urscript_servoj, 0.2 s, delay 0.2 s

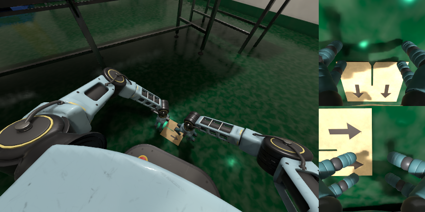R joints 62 12 -107 76 -114 63 -8, 404 -21 53, -1 0 -100, -14 -99 1, 39, tips 19 -28 112, 19 28 112, -19 28 112, -19 -28 112. L joints 72 25 -126 78 -101 45 55, 430 153 26, 0 0 -100, 99 -15 0, 90, tips 19 53 131, 19 -53 131, -19 -52 131, -19 52 131. Torso joints 72. Base. Head 25 56. Camera 117 30 760, 51 24 -83, 42 -91 0
servoj([1.0785, 0.2118, -1.8708, 1.3221, -1.9828, 1.1003, -0.1426]) # right
rq_move(165) # right
set_thumb([0.019, -0.028, 0.112]) # right
set_index([0.019, 0.028, 0.112]) # right
set_middle([-0.019, 0.028, 0.112]) # right
set_ring([-0.019, -0.028, 0.112]) # right
servoj([1.2618, 0.4321, -2.1979, 1.3698, -1.7705, 0.7926, 0.9645]) # left
rq_move(50) # left
set_thumb([0.019, 0.053, 0.131]) # left
set_index([0.019, -0.053, 0.131]) # left
set_middle([-0.019, -0.052, 0.131]) # left
set_ring([-0.019, 0.052, 0.131]) # left
set_torso([0.072])
set_base([0.000, 0.000, 0.0000])
set_head([0.4348, 0.9765])

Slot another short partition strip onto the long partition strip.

servoj([1.0562, 0.1989, -1.8798, 1.2873, -1.9978, 1.0737, -0.1477]) # right
rq_move(164) # right
set_ring([-0.019, -0.029, 0.112]) # right
rq_move(49) # left
set_middle([-0.019, -0.053, 0.131]) # left
set_ring([-0.019, 0.053, 0.131]) # left
set_base([0.000, 0.000, -0.0001])
